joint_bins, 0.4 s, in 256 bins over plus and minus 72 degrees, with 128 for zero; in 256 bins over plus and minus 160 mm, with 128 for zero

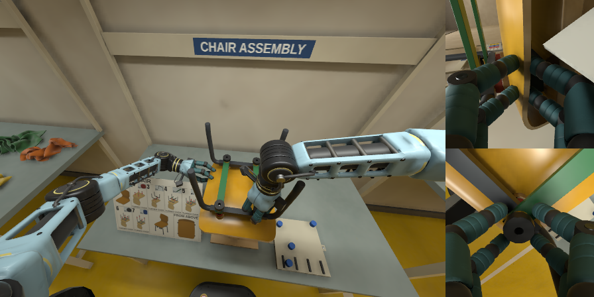R joints 107 37 -107 128 -84 76 -45, 340 -84 1057, 0 0 -100, 69 -73 0, 23, tips 19 -19 131, 19 20 131, -19 19 131, -19 -19 131. L joints 56 36 -82 54 -19 73 61, 512 88 979, -11 -98 -17, 10 16 -98, 1, tips 18 10 130, 19 -7 130, -19 -7 131, -19 11 130. Torso joints 799. Base. Camera 138 8 1503, 71 6 -70, 8 -100 0

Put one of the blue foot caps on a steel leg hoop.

132 129 134 114 136 134 122 76 128 123 128 128 132 128 128 132 128 128 123 128 128 128 128 128 128 128 128 0 128 128 128 128 128 128 128 128 128 128 128 128 128 128 128 128
